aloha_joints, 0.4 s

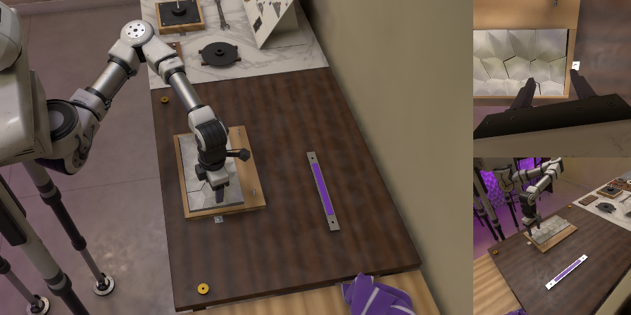R joints -50 103 90 130 80 82 -85, 590 -98 75, 0 1 -100, 9 -100 -1, 66. Torso joints 635. Base. Camera 413 -822 1154, 20 59 -78, 95 -31 0
[-0.871, 1.797, 1.577, 2.277, 1.402, 1.427, -1.484, 0.60, 0.635, 0.000, 0.000, 0.000]

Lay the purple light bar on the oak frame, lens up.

[-0.697, 1.795, 1.653, 1.877, 1.380, 1.425, -1.749, 0.60, 0.635, 0.000, 0.000, 0.000]
